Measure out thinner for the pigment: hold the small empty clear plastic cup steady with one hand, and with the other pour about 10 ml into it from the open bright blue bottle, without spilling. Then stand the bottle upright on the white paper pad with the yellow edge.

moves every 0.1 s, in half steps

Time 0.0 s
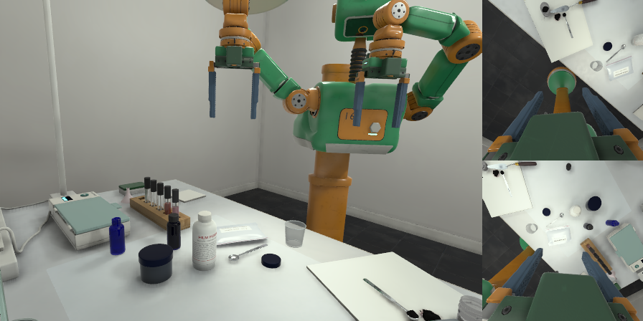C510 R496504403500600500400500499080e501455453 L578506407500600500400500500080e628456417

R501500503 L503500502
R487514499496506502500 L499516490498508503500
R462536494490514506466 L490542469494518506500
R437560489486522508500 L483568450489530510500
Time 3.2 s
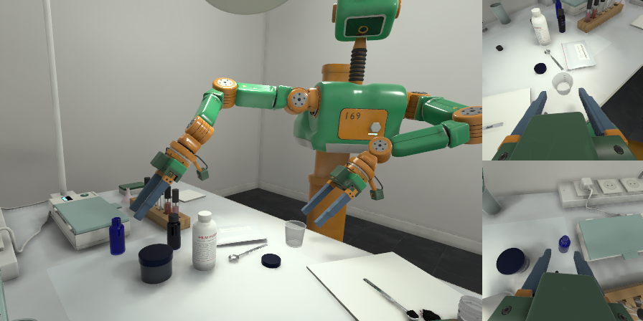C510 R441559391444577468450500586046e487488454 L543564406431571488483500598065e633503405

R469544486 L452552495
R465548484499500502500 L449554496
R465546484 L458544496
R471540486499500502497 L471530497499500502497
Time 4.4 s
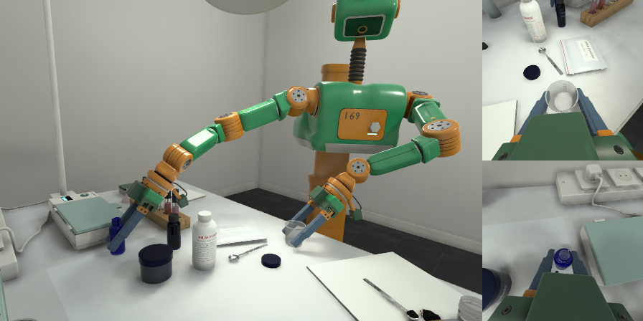C510 R430574386445577468450500587033e492511444 L531576404430571487482500598052e619512409

R502498504500500500497 L503500502500500500497
hold
R502498504499500502497 L501498503500500500497
hold
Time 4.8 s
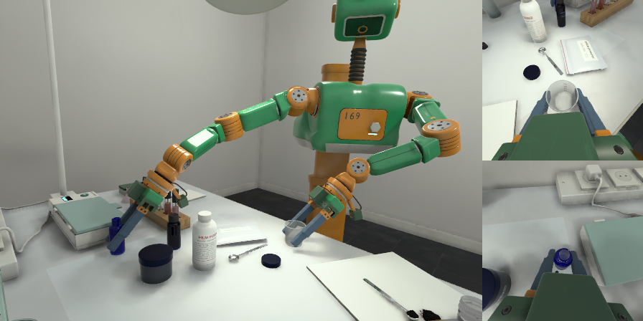C510 R430574386444576467450500587030e492511444 L531576404430571487482500598049e619512409

hold
R505472503 L502500501499500502496
R508444502501498498500 L503500502499500502509
R512422503501490498500 L503500502500500500500
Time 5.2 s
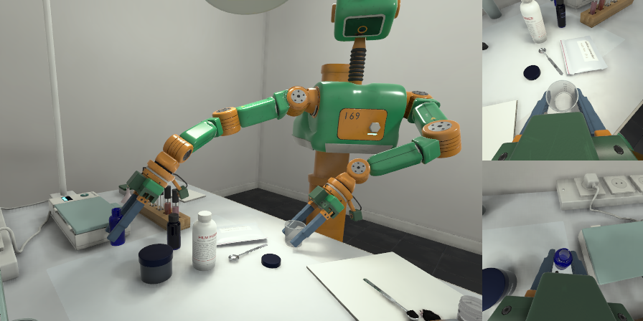C510 R430566386445577467449500586030e490508447 L531576404430570487482500598048e620512409

R518410501500480500500
R529414498500468500500
R537426496501456498500
R542434495501452498500
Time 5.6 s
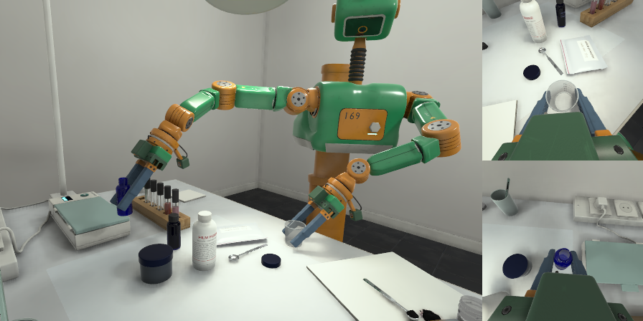C510 R436549384456577454428500569030e487489453 L531576404430571487482500598049e619512409

R543438493500452500500
R548444493498452499500
R553450492498452499500
R558456492498450499500
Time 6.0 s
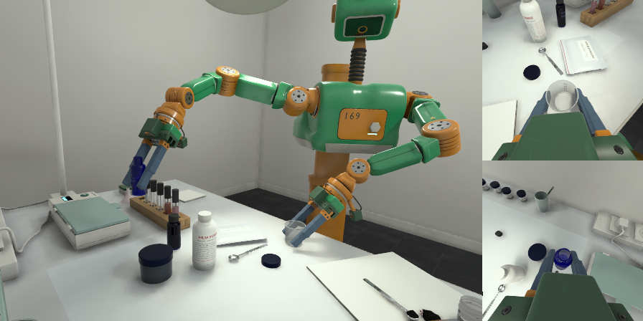C510 R447538382474577442408500540030e488479459 L531576404430571487482500598049e619512409

R562460492500450500500
R566466494500450500500
R569472496497450501500
R572478496495450501500
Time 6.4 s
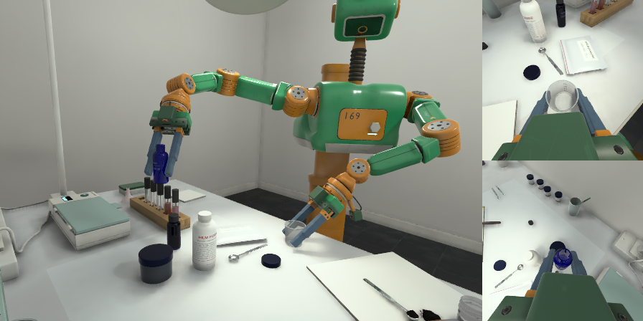C510 R460532381497577436400500505030e488479463 L531576404430571487482500598049e619512409

R572482496495452501500
R572486496491452504500
R572490496487452506500
R573494498484454507500
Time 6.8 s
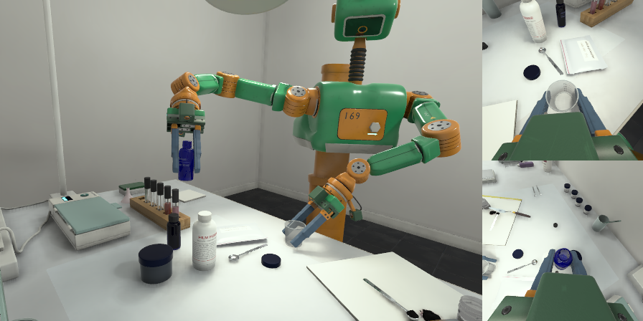C510 R475529380517572433405495471030e488480465 L531576404430571487482500598049e619512409

R573498498485454510500
R572500500484454512500
R571504502484454512500
R570508504485456514500
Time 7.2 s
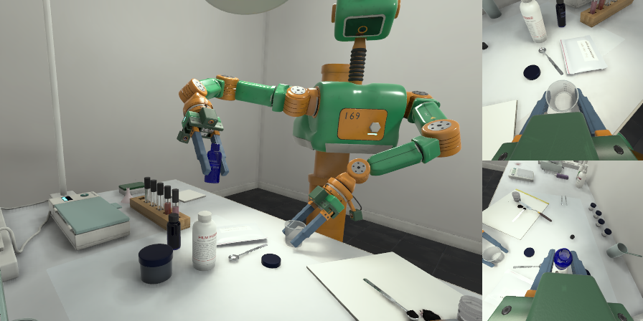C510 R490531379533567433420481442030e488482467 L531576404430571487482500598049e619512409

R570510504485456517500
R567514504485456517500
R564516505486458520500
R562520508486458520500
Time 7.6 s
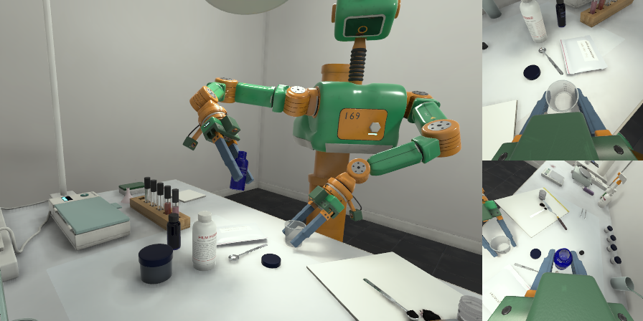C510 R504534380544566439446464424030e488484466 L531576404430571487482500598049e619512409

R559522509487460522500
R557524510486460524500
R554528511488460525500
R551530511488462525500
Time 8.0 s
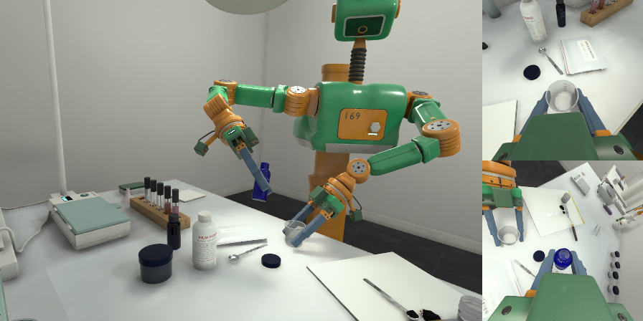C510 R515540381549569446479450416030e487486463 L531576404430571487482500598049e619512409

R549532512488464528500
R545532515487464530500
R542534515487466530500
R538536515489466531500
